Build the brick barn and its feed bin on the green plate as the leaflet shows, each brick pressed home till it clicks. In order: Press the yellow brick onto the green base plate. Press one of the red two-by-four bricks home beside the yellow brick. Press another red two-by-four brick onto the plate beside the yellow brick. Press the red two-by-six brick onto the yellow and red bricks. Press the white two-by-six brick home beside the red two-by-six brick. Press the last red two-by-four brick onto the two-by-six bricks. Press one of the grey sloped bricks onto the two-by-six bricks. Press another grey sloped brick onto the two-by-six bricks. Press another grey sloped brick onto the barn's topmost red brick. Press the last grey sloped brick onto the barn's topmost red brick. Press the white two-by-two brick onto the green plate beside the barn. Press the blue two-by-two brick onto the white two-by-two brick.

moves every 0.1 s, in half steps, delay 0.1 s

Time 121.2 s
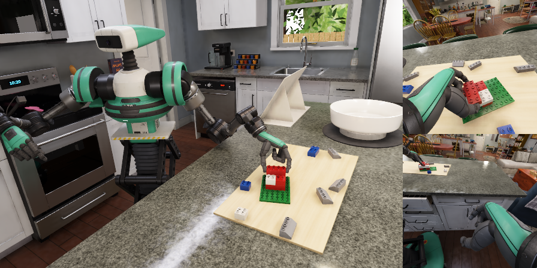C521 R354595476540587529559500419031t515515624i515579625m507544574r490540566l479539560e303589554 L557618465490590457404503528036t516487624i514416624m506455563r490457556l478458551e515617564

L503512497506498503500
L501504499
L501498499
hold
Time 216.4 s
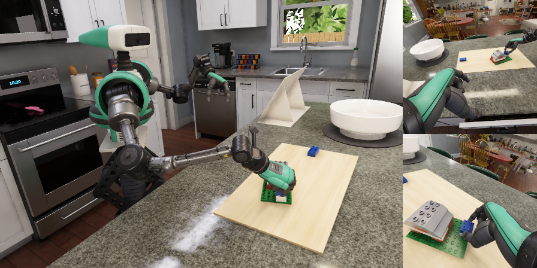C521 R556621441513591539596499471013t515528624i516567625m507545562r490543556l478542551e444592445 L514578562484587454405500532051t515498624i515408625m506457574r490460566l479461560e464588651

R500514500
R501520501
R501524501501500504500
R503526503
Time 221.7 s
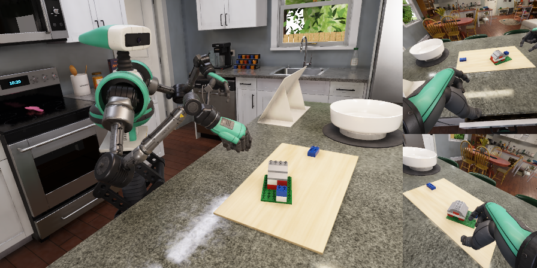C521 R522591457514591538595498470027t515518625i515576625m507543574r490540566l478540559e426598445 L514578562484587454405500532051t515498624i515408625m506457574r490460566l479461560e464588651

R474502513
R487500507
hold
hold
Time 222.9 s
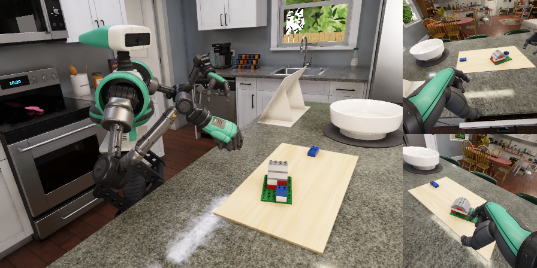C521 R517591459513591539596499471027t515518625i515576625m507543574r490540566l478540559e423601447 L514578562484587454405500532051t515498624i515408625m506457574r490460566l479461560e464588651

done
